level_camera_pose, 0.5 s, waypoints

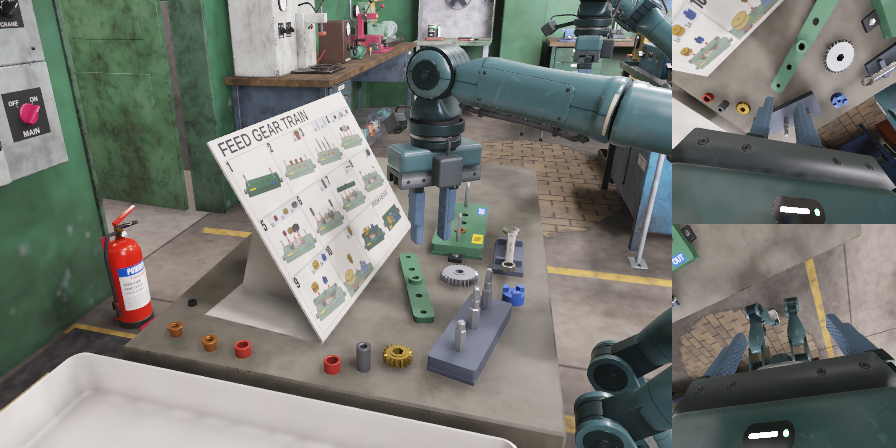R 513 190 1117, 0 100 0, 44 0 90, 110. L 121 286 643, 0 100 0, 96 0 30, 29. Base. Camera 1274, -1 39 92, 100 2 0
R628548529500600500544500590110 L530572411500600500596500530029 B500500500

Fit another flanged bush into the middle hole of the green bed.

B505588472
